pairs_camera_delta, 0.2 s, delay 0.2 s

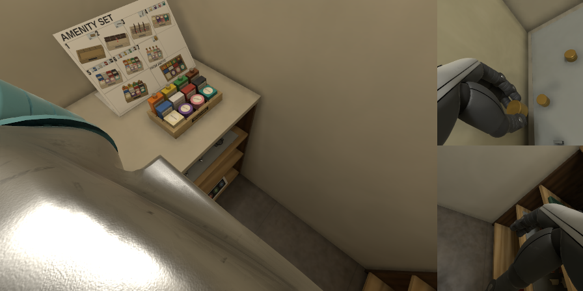R 305 562 519, 0 53 85, 93 -31 19, 96, tips 15 -12 123, 21 106 124, 4 106 125. L -703 334 301, 0 53 85, 98 16 -9, 18, tips 16 -30 124, 24 -63 125, 6 -63 125. Base. Head 40 58. Camera 1422, 0 -53 -85

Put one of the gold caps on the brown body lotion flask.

R: position x=+0 y=+0 z=+0 thumb thumb_x=+0 thumb_y=+0 thumb_z=+0 | L: position x=+29 y=-70 z=-16 grip=-15 thumb thumb_x=+1 thumb_y=-17 thumb_z=-5 index index_x=-2 index_y=+7 index_z=-2 middle middle_x=+0 middle_y=+9 middle_z=-3 | head pan=-0.1 tilt=+0.0
